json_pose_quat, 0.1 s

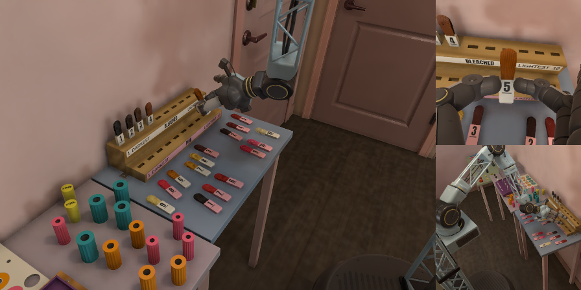R 778 -198 941, 79 -32 -53, -33 -94 6, 15, tips 0 -22 158, 30 108 170, 0 17 160, -30 94 176. Camera 582 703 1464, 13 -79 -60, -98 -19 5
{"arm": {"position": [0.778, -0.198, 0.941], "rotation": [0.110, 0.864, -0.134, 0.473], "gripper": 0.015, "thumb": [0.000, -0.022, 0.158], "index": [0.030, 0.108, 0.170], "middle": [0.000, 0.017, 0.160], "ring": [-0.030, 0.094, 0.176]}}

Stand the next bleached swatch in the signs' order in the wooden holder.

{"arm": {"position": [0.825, -0.179, 0.939], "rotation": [0.119, 0.824, -0.126, 0.539], "gripper": 0.000, "thumb": [0.000, -0.016, 0.155], "middle": [0.000, 0.010, 0.158]}}
